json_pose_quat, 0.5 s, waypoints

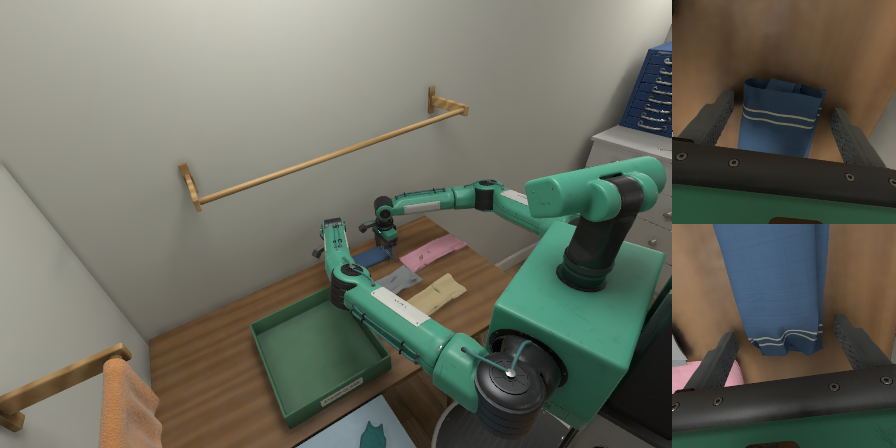R 692 -191 802, 1 1 -100, 95 -31 0, 95. L 765 1 799, 1 0 -100, 95 -31 1, 95. Base. Camera 29 605 1730, 61 -52 -60, -71 -69 -13
{"right": {"position": [0.692, -0.191, 0.802], "rotation": [0.003, -0.808, -0.589, -0.006], "gripper": 0.095}, "left": {"position": [0.765, 0.001, 0.799], "rotation": [0.003, 0.810, 0.587, 0.002], "gripper": 0.095}, "base": [0.000, 0.000, 0.000]}

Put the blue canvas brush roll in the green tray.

{"right": {"position": [0.691, -0.189, 0.799]}, "left": {"position": [0.765, 0.003, 0.796]}}
